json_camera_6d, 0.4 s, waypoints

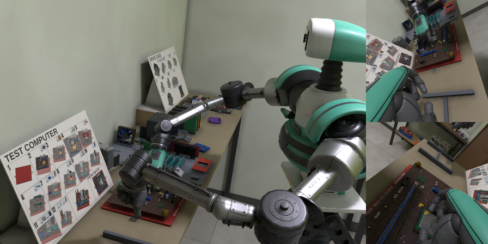R -94 238 1372, -2 95 30, -28 28 -92, 21, tips 18 22 107, 17 71 108, 7 45 63, -10 43 56, -22 42 51. L -125 245 1017, -9 93 36, 15 37 -92, 8, tips 18 -30 107, 18 -64 108, 7 -44 74, -10 -41 66, -22 -39 60. Base. Camera 1565, 10 -93 -35
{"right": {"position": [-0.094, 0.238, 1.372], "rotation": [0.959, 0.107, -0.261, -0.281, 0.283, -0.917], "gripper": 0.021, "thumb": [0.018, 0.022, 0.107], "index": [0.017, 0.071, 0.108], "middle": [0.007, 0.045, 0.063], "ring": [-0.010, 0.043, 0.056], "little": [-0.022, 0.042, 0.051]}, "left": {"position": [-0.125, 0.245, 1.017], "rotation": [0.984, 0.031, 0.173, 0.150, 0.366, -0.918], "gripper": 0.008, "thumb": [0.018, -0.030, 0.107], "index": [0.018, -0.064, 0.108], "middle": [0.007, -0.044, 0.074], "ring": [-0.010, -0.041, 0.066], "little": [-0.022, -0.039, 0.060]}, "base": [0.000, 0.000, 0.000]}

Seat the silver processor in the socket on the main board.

{"right": {"position": [-0.095, 0.238, 1.372], "rotation": [0.960, 0.105, -0.259, -0.278, 0.284, -0.918], "gripper": 0.005, "thumb": [0.017, 0.026, 0.105], "index": [0.018, 0.066, 0.106], "middle": [0.007, 0.045, 0.062], "ring": [-0.010, 0.043, 0.055], "little": [-0.021, 0.042, 0.051]}, "left": {"position": [-0.126, 0.245, 1.017], "rotation": [0.984, 0.031, 0.173, 0.150, 0.366, -0.919], "gripper": 0.008, "thumb": [0.018, -0.030, 0.106], "index": [0.018, -0.064, 0.108], "middle": [0.007, -0.044, 0.074], "ring": [-0.010, -0.041, 0.066], "little": [-0.021, -0.039, 0.059]}, "base": [0.000, 0.000, 0.000]}
